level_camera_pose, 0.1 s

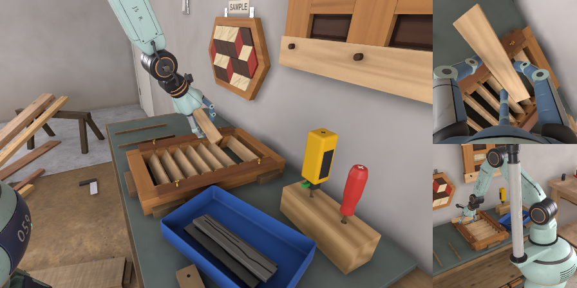R -41 315 741, 41 81 41, 78 -8 -62, 69, tips 0 -51 147, 22 13 151, -45 24 147. Base. Camera 1207, 0 47 88, 100 0 0
R490579435541581541578492438069t500500500i500500500m500500500 B500500500

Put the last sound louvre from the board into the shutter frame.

R503579431555574540574480436055t500502500i492495497m503502500
